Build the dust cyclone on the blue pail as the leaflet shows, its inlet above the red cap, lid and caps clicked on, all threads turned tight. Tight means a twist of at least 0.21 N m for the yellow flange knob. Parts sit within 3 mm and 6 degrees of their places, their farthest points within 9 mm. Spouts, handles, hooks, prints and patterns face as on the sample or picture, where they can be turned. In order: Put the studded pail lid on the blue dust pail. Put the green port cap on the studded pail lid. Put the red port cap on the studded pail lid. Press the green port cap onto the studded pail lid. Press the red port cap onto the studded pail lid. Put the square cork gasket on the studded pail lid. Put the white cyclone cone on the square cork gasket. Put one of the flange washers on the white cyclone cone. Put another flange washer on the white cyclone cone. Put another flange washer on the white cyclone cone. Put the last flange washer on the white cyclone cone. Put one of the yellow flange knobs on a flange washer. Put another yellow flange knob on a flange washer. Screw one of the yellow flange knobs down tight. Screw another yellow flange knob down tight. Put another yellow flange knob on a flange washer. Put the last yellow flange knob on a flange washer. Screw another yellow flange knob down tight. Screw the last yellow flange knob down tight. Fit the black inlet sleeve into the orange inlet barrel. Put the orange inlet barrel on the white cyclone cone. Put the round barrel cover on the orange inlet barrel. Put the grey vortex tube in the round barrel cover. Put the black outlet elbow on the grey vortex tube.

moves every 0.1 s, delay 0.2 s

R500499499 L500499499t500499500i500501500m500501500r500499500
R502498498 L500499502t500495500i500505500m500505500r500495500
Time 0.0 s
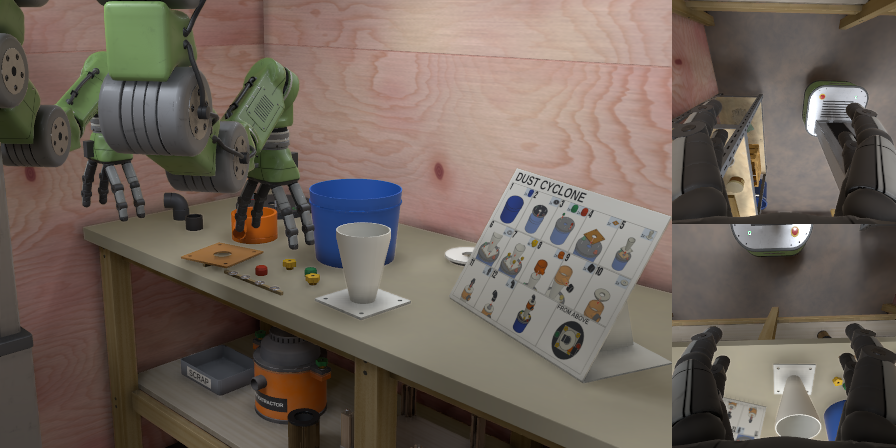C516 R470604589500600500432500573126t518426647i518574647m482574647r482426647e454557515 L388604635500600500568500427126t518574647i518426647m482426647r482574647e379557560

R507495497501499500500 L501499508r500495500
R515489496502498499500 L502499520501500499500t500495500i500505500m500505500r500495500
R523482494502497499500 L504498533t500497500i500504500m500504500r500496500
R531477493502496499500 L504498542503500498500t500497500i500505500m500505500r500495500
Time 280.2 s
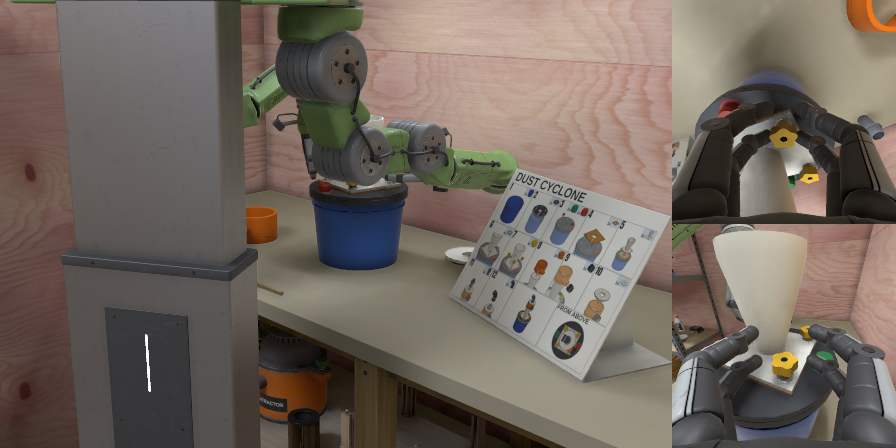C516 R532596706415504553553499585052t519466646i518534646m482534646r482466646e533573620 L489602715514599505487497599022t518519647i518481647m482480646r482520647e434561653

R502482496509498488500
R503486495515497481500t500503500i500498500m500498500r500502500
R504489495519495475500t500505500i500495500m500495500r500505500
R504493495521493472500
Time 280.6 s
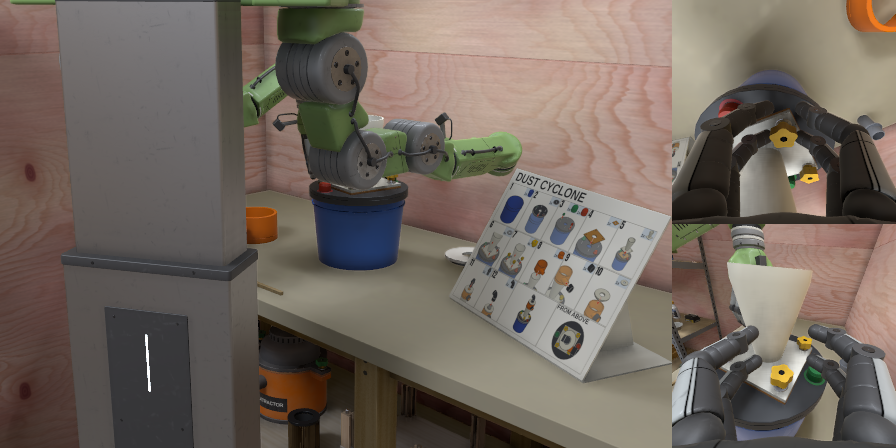C516 R534589705415512552549479585051t519466646i518534646m482534646r482466646e532571619 L489602715514599504487497599022t518519647i518481647m482480646r482520647e434561653

R504494495522492472500t500505500i500495500m500496500r500505500
R503496496522490472500t500503500m500497500
R502497497521488472500t500509498i500487497m500487497r500513497
R502497497520486473500t500501500i500499500m500499500r500501500
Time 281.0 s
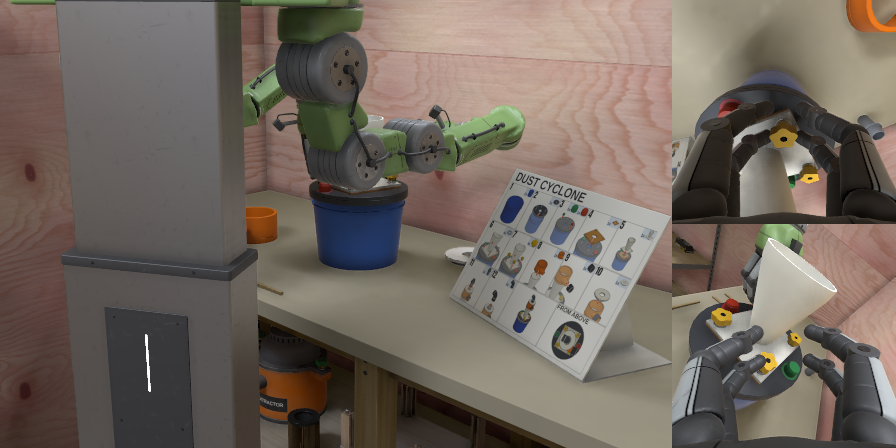C516 R536587703418531549521437575040t519473647i518528646m482529646r482471646e532571618 L489602715514599504487497599022t518519647i518481647m482480646r482520647e434561653

R501497497520485473500m500501501r500499501
R501498498520483474500t500496501
R500499498519481474500
R500499499518481475500
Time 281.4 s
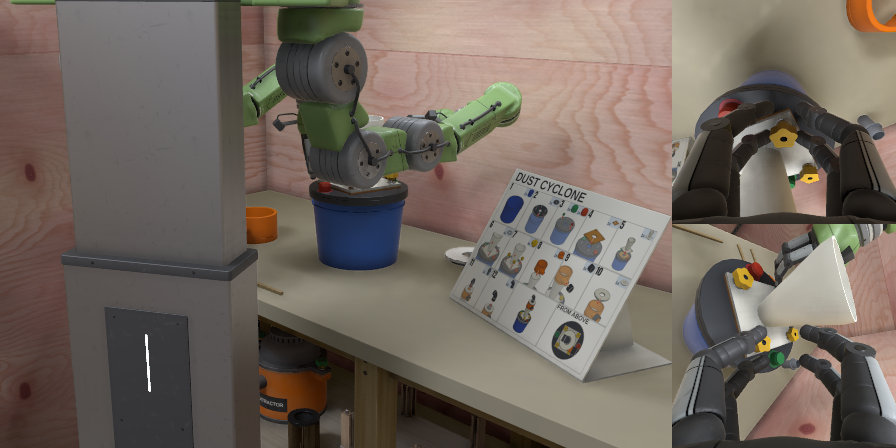C516 R538587702424549543476418552036t519474646i518526646m482527647r482474647e532570621 L489602715514599505487497599022t518519647i518481647m482480646r482520647e434561653

R500499499517479476500
R499500499516477476500
R498501500516476476500
R498501501515475477500
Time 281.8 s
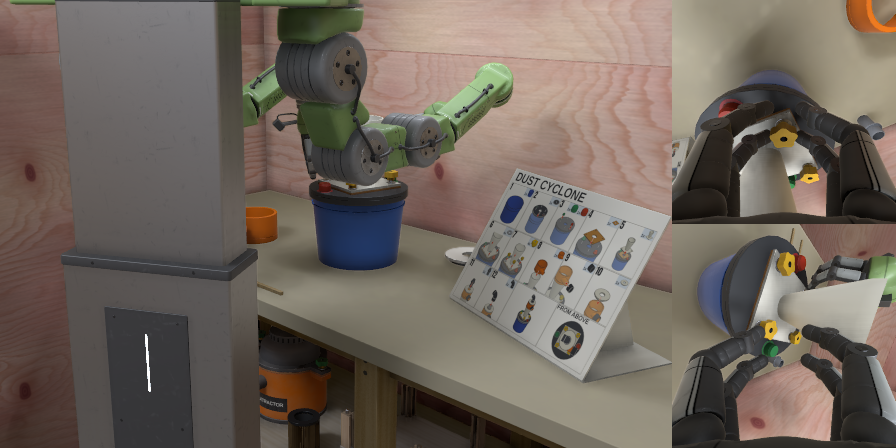C516 R539588702433566535435426515038t519473647i518527646m482527647r482473647e531568624 L489602715514599505487497599022t518519647i518481647m482480646r482520647e434561653

R498501501514474478500
R497501501513473479500
R496502501511472480500
R496502501510471480500
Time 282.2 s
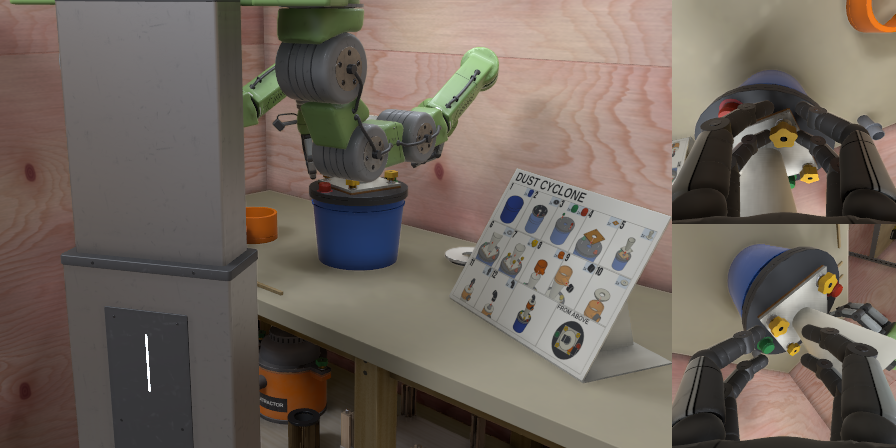C516 R539590703445579527417452472038t519473647i518527646m482527647r482473647e529567628 L489602715514599505487497599022t518519647i518481647m482480646r482520647e434561653

R495502502509470481500
R495503503508468482500
R494504503507468483500
R493504503505468483500
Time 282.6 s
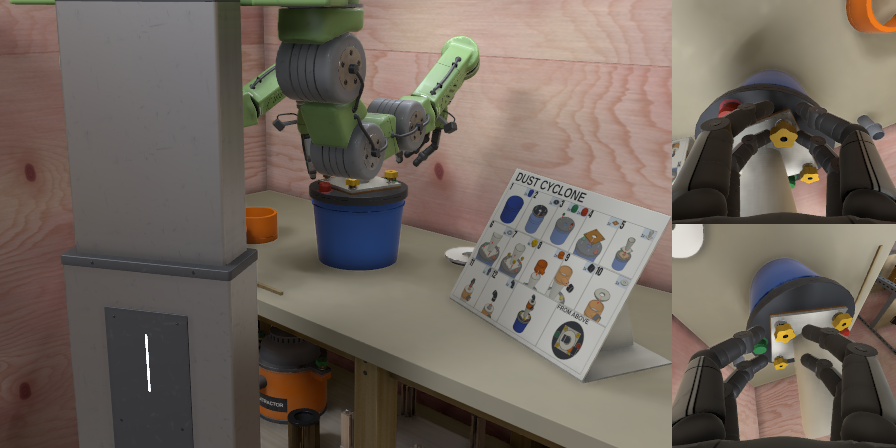C516 R538591704458589518427478435038t519473647i518527646m482527647r482473647e526563630 L489602715514599505487497599022t518519647i518481647m482480646r482520647e434561653

R493504504504468484500
R492505505502471487500
R493505503501479491500
R495504502501487494500
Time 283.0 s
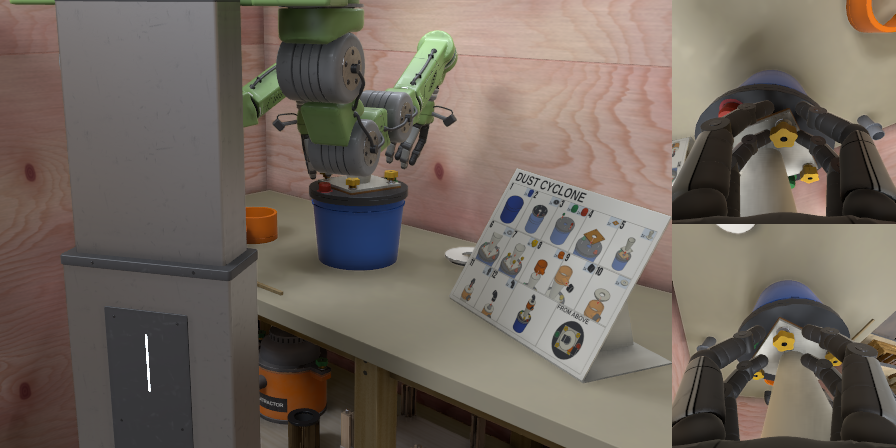C516 R536594706475597506468498405038t519473647i518527646m482527647r482473647e519559636 L489602715514599505487497599022t518519647i518481647m482480646r482520647e434561653

R497502500501494497500
Re497482498
Re499480497
Re498480498
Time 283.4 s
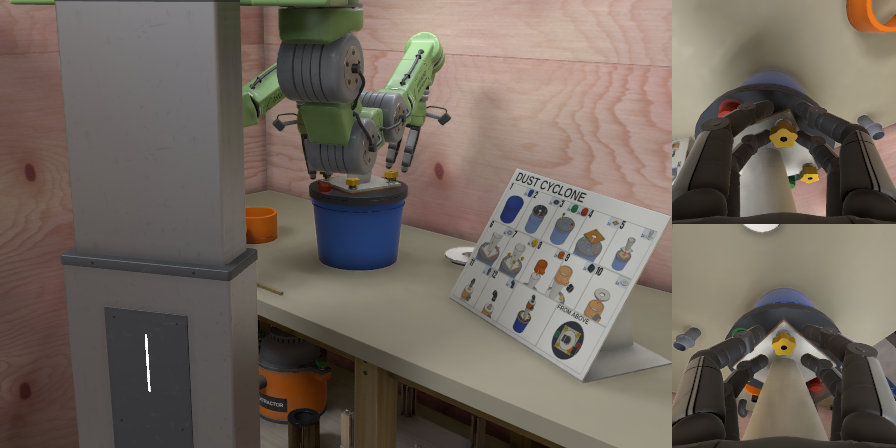C516 R535596706480598505479500402038t519473647i518527646m482527647r482473647e518560637 L489602715514599504487497599022t518519647i518481647m482480646r482520647e434561653

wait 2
R499502499t500497500i500503500m500503500r500497500
R500506499
R499509499t500498500m500502500e500505502
R498511499e500505501
R498510499e500505501
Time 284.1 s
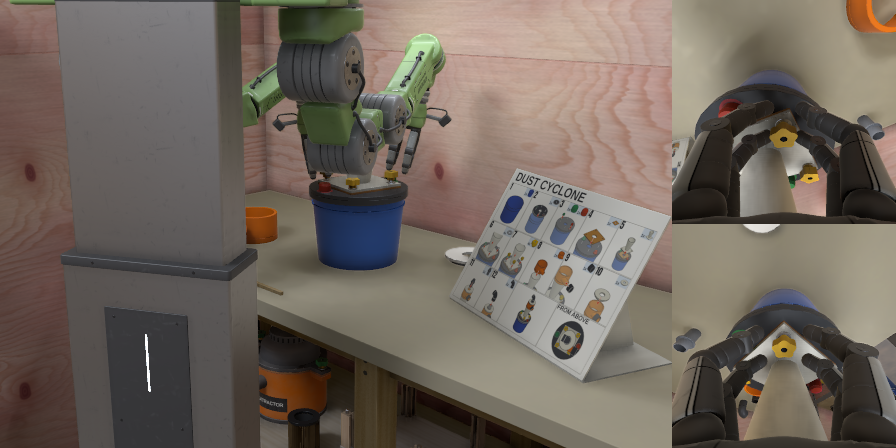C516 R536597706480598505479500402042t519471647i518529646m482529647r482471647e518561637 L489602715514599504487497599022t518519647i518481647m482480646r482520647e434561653

R498508499e500505501
R499503499
hold
hold
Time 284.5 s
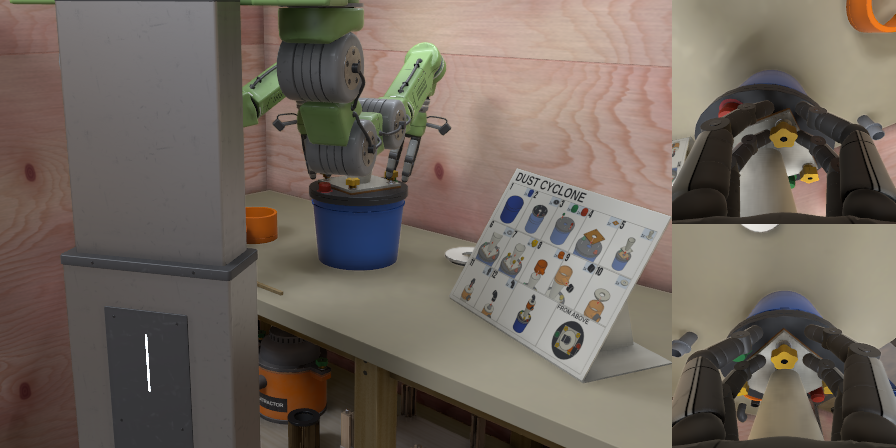C516 R536602706479598505479500402043t519470647i518530646m482529647r482470647e517564636 L489602715514599505487497599022t518519647i518481647m482480646r482520647e434561653

hold
R497499496499516500500 L498501504498523497500t500498499i500503499m500513496r500486495
R496499493499532500500 L498501508497547494500t500494498i500509497m500512496r500488496
R495500492500538499500 L499501509498555495500t500489496i500515494m500517494r500484494
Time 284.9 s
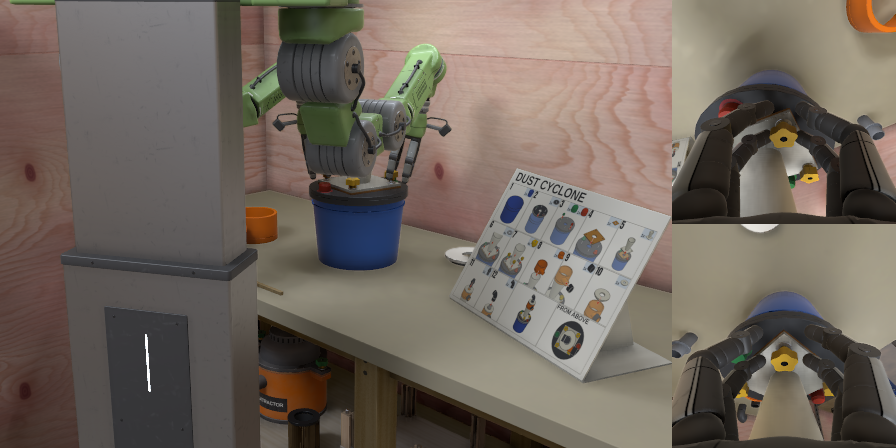C516 R536602706480598506470500405043t519470647i518530646m482529647r482470647e517564635 L489602716516599501500499600022t518519647i518482647m482480647r482520647e434561655

R495500493500539499500 L502501508499555498500t500489496i500515494m500520493r500480493
R494499494500538500500 L504500507500554500500t500498499i500504498m500514495r500487495
R494499496500534500500e489494486 L505500505500549500500t500512503i500486504m500501499r500499499e511489514
R496499497500522500500e494492493 L503500502501532500500t500520504i500476505m500492500r500508500e512490512
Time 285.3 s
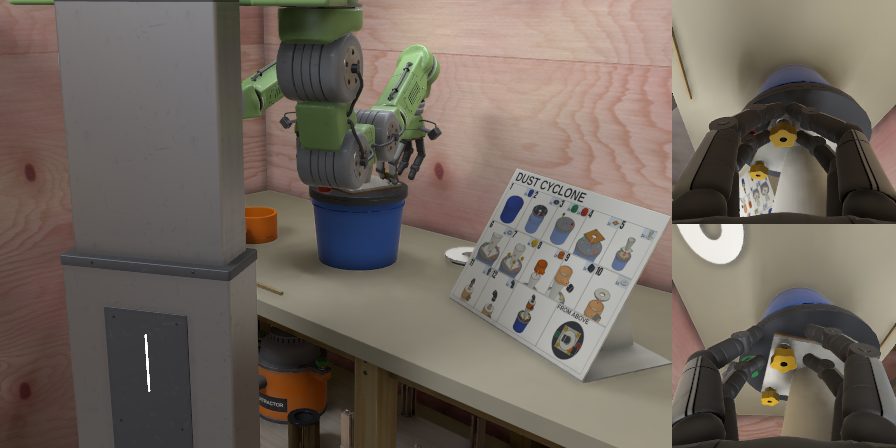C516 R534602703486598515427500432043t519470647i518530646m482529647r482470647e514568629 L490603719516598486566500575000t518509643i518495642m482479647r482520647e436557663

R498499499500505500500 L500499500501510500500i500478504m500491500r500509500
R501500501499480500500 L496500497500480500500m500491500r500509500
R504499504499458500500 L493499494500456499500m500496500r500505500
R505499506500447501500 L492499492500447499500i500498500m500499500r500501500
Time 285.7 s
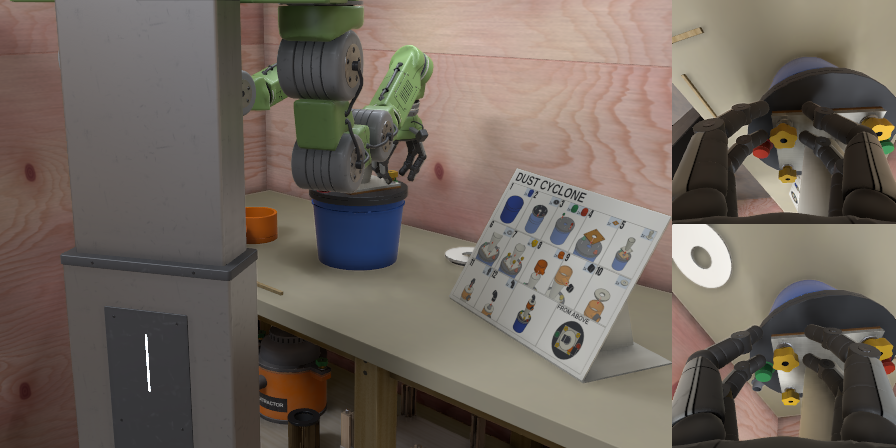C516 R534602703489598516418500442043t519470647i518530646m482529647r482470647e511566626 L491603719511598483582501557040t518528647i518472646m482471647r482529646e440553667

R503499507500445501500 L493499490500447500500
R502498508501446500500 L496499490500448500500m500501500
R500498508501446500500t500503500i500498500m500497500r500503500 L498499489500448500500t500496500i500503500m500503500r500498500
R498499508501446500500t500508500i500492500m500491500r500509500 L500499489499448500500t500491500i500508500m500508500r500492500
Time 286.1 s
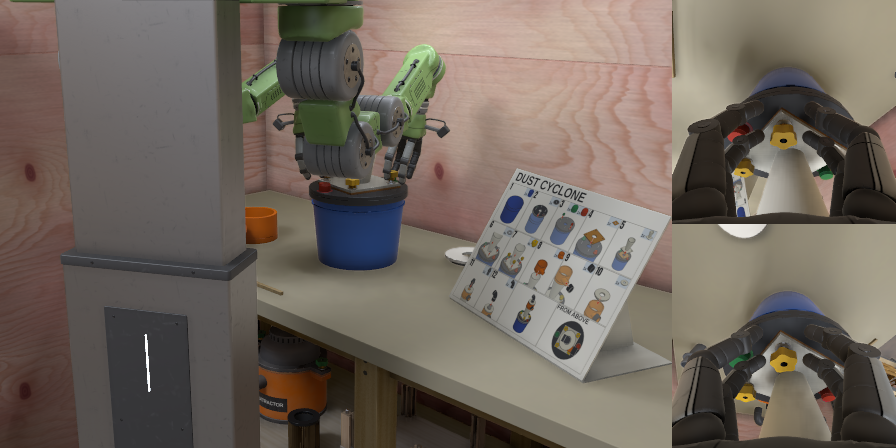C516 R536602707479598502485499401043t519470647i518530646m482529647r482470647e517560637 L489603716520598497517499598042t518529647i518471647m482470647r482530646e432561657

R496499507501454500500t500512500i500488500m500488500r500512500 L501499491499455500500t500489500i500512500m500512500r500488500
R498499500501492499500t500505500i500495500m500498499r500504499 L499500498500492500500t500494500r500489500
R501499493501532499500t500507498i500490497m500489496r500511496 L497500505500531500500t500496500i500505500m500505500r500495500
R500499489500551499500t500513494i500480491m500477490r500523490 L498499508500549500500t500497499i500502499m500504499r500497499
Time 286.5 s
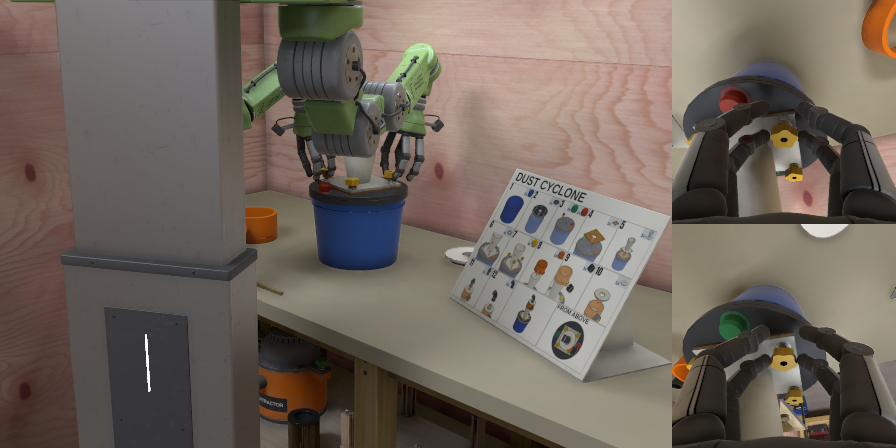C516 R535602709481598492537499407025t519480647i518521646m482522647r482478647e518556644 L489603714520598508467499594023t518519647i518480647m482478647r482522647e431563650

R499499488500555500500t500521490i500470485m500467484r500534484 L500500508500552500500t500494498i500506498m500510497r500492497
R497498489500554500500i500475487m500467483r500535482 L501500508500553500500t500491496i500511495m500515494r500486495
R496498490500553500500t500509496i500487494m500468485r500533484 L502499507500553500500i500510496
R494498492500554500500t500502499i500496499m500477490r500525490 L504499506501552500500t500500499i500502499m500510496r500491497e517483523
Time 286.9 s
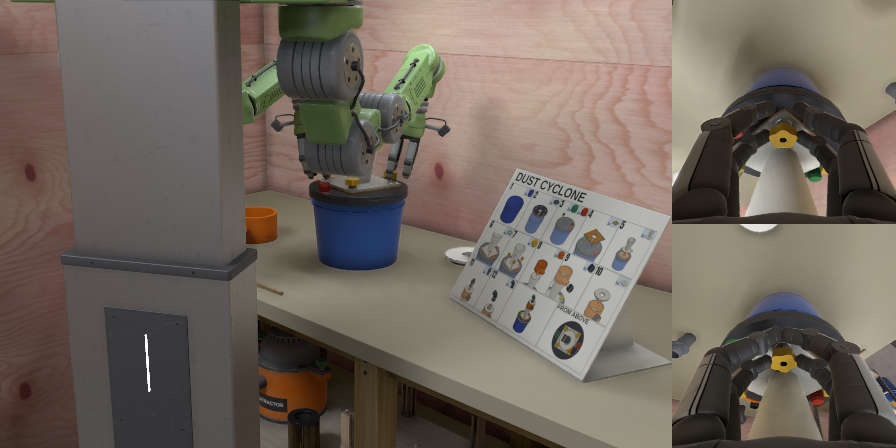C516 R535602705481598508460500408000t519492641i518503639m482520645r482479646e515561632 L489603717519598491541500591010t518513645i518487645m482479647r482521646e434558660

R493498493500547500500t500493503i500509505m500490497r500511497 L504498504501545500500t500507502i500493503m500505499r500496499
R498498498500509500500t500480505i500524507m500506501r500494500 L499498500501509500500t500516503i500483504m500495500r500505500
R504498503499468500500t500479505i500526507m500510501r500491501 L494499495501469499500t500517502i500481503m500491500r500509500
R505499506499449501500m500510500r500489500 L493499492501451499500m500490500r500509500e484521480
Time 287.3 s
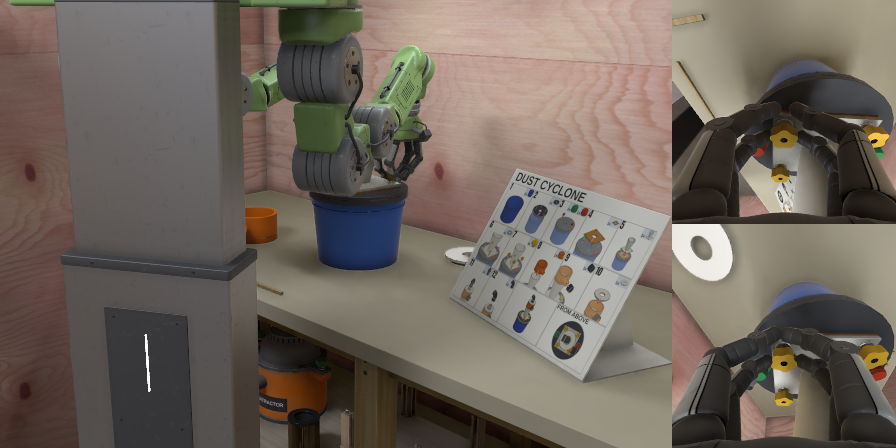C516 R534602703488598517419501441010t519485644i518511643m482522646r482479646e511565625 L491603719512598483581501559017t518517645i518484645m482478647r482522647e439553667

R503499507500446501500i500509501m500507500r500493500 L494499491500448500500m500494500r500506500e486519479
R502499508500446500500t500499500m500502500r500498500 L496500490499447500500m500498500r500502500e490515478
R500499508501446500500t500504500i500496500m500497500r500503500 L498500490499447500500t500498500i500503500m500503500r500497500e492511478
R498499508501446500500t500510500i500490500m500491500r500509500 L500499490499448500500t500492500i500509500m500509500r500491500
